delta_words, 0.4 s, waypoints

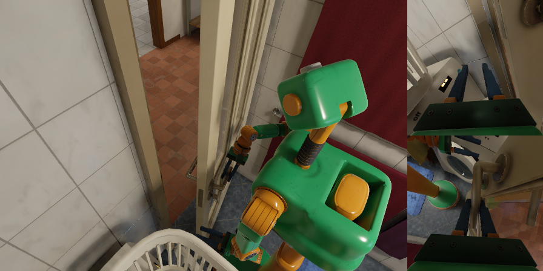R 128 922 547, -33 88 -35, -90 -17 41, 19. L 22 1035 348, -92 10 38, 39 35 85, 34. Camera 1894, 2 76 65, 100 -3 0

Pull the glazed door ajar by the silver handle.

R right 46 up 9 near 7 tipaway 9 ccw 4 tipright 4 close 19 L right 2 tipaway 0
